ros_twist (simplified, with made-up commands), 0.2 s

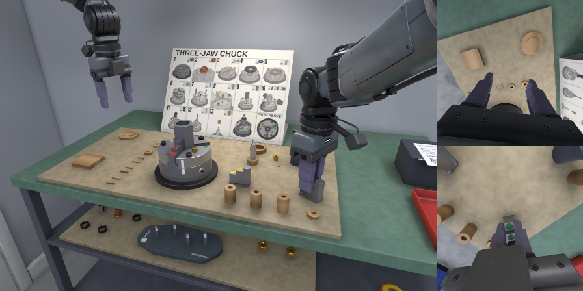R 245 -210 45, 0 0 -100, 86 -51 0, 20. L 331 330 160, 0 0 -100, 91 -40 0, 62. Base. Camera -302 -206 382, 85 31 -43, 34 -94 -2

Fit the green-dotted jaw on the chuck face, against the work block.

right_twist: {linear: {x: 0.000, y: 0.000, z: 0.000}, angular: {x: 0.00, y: 0.00, z: 0.00}}
right_gripper: {position: 0.000}
left_twist: {linear: {x: 0.000, y: 0.000, z: 0.000}, angular: {x: 0.00, y: 0.00, z: 0.00}}
left_gripper: {position: 0.062}
cmd_vel: {linear: {x: 0.000, y: 0.000}, angular: {z: 0.00}}
